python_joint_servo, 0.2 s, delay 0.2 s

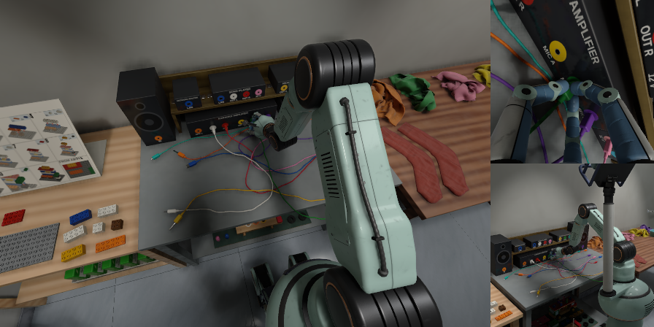R joints 5 48 108 -17 -45 66, 642 -12 49, 85 13 -51, 38 -82 43, 7, tips 0 -14 145, 5 2 145, -13 8 145. Torso joints 260. Base. Head -15 58. Camera 39 192 714, 51 -14 -85, -26 -97 0
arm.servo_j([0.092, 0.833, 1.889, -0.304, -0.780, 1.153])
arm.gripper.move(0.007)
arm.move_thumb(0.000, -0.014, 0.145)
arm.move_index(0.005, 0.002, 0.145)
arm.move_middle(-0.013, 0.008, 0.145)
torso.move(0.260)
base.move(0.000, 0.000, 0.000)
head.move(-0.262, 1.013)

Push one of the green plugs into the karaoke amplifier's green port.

arm.servo_j([0.090, 0.845, 1.854, -0.309, -0.758, 1.163])
arm.gripper.move(0.000)
arm.move_thumb(-0.001, 0.001, 0.138)
arm.move_index(-0.007, -0.004, 0.137)
arm.move_middle(0.005, -0.004, 0.134)
head.move(-0.260, 1.011)
